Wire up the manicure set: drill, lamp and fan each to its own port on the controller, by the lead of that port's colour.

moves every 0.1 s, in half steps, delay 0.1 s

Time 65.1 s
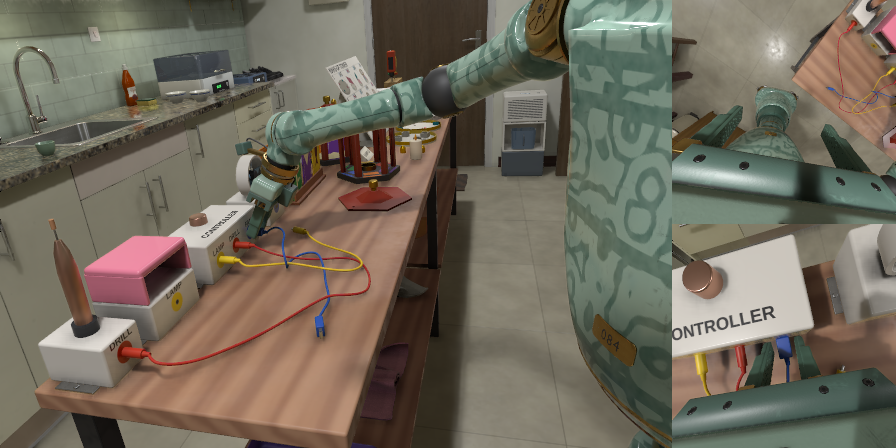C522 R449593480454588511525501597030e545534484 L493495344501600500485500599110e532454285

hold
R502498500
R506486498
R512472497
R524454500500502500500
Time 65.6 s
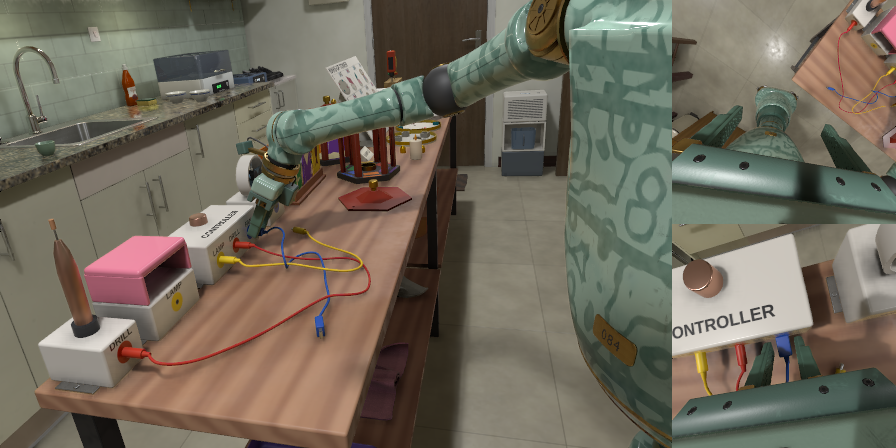C522 R449592480455588511525501597030e545533485 L493495344501600500485500599110e532454285

R536444505500508500500
R552454522502524500500
R563472539500538500500
R563494547500544500500
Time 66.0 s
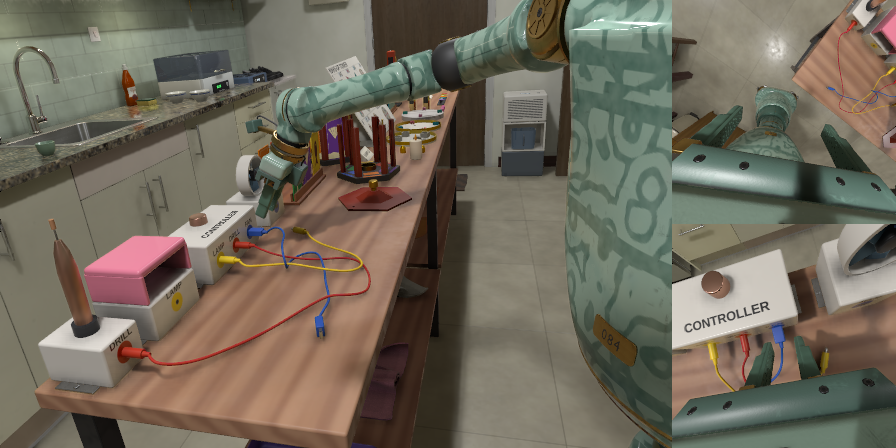C522 R456582482455588515533500595030e551521490 L493495344501600500485500599110e532454285

R553508544500540500500
R539512535500530500500
R526506524500520500500
R515504513500510498500
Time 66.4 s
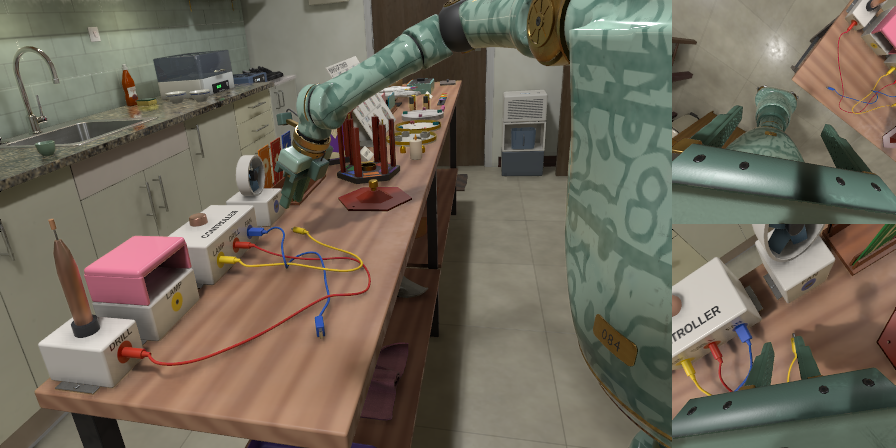C522 R467583491461588527557501582030e554506492 L493495344501600500485500599110e532454285

hold
hold
hold
hold
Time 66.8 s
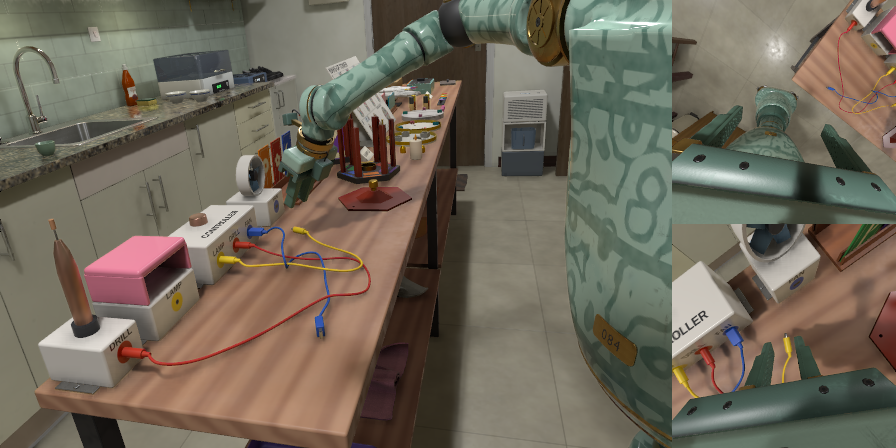C522 R469583493463588529561500579030e554504492 L493495344501600500485500599110e532454285

R502512498
R502526498
R502544500500502500500
R502552498
